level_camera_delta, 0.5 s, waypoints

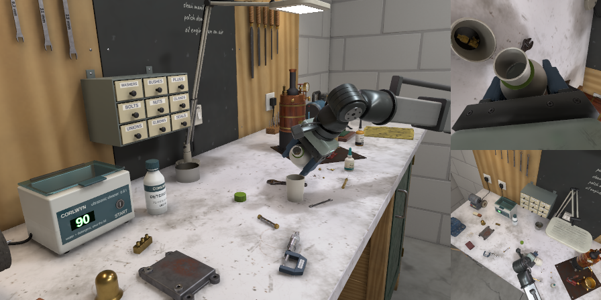R 176 274 831, -39 78 50, -51 -63 58, 59. Camera 1244, -1 27 96, 100 4 0

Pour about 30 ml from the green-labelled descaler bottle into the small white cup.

R504511509517500492495
